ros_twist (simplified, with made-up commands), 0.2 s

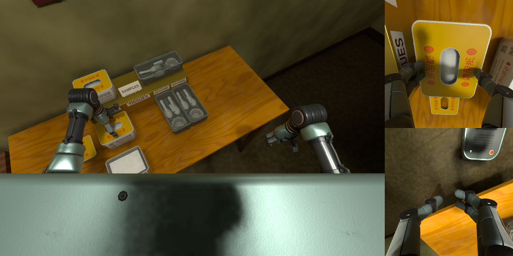R 358 -364 145, 1 1 -100, -10 99 1, 23, tips 0 -20 146, 12 19 147, -12 19 147. L 454 388 108, 1 1 -100, -87 -49 -1, 94, tips 0 57 145, 12 -54 146, -12 -54 146. Base. Head 0 65. Camera 104 -5 835, 42 0 -91, 0 -100 0

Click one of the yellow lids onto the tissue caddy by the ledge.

right_twist: {linear: {x: 0.002, y: 0.002, z: 0.000}, angular: {x: 0.00, y: 0.00, z: 0.00}}
right_gripper: {position: 0.023}
right_thumb: {thumb_x: 0.000, thumb_y: 0.000, thumb_z: 0.000}
right_index: {index_x: 0.000, index_y: 0.000, index_z: 0.000}
right_middle: {middle_x: 0.000, middle_y: 0.000, middle_z: 0.000}
left_twist: {linear: {x: 0.005, y: 0.003, z: 0.062}, angular: {x: 0.00, y: 0.00, z: 0.00}}
left_gripper: {position: 0.079}
left_thumb: {thumb_x: 0.000, thumb_y: 0.012, thumb_z: -0.001}
left_index: {index_x: 0.000, index_y: -0.015, index_z: -0.003}
left_middle: {middle_x: 0.000, middle_y: -0.015, middle_z: -0.003}
cmd_vel: {linear: {x: 0.000, y: 0.000}, angular: {z: 0.00}}
head: {pan: 0.00, tilt: 0.00}
